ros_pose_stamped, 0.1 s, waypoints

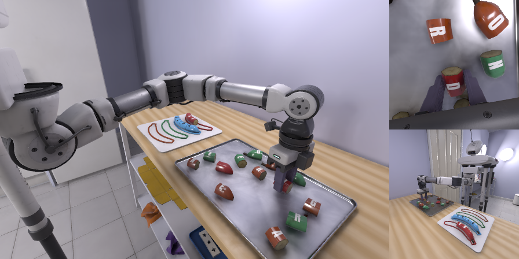R 725 -266 35, 1 0 -100, 100 -3 1, 33. Base. Camera 326 -458 379, 49 76 -43, 84 -55 -2
pose: {position: {x: 0.7254, y: -0.2656, z: 0.0350}, orientation: {x: 0.716, y: 0.698, z: 0.004, w: 0.001}}
gripper: {position: 0.0327}
base: {forward: 0.0000, left: 0.0000, turn_left: 0.000}

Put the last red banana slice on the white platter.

pose: {position: {x: 0.7310, y: -0.2573, z: 0.0631}, orientation: {x: 0.716, y: 0.698, z: 0.000, w: -0.001}}
gripper: {position: 0.0323}
base: {forward: 0.0004, left: 0.0004, turn_left: 0.000}
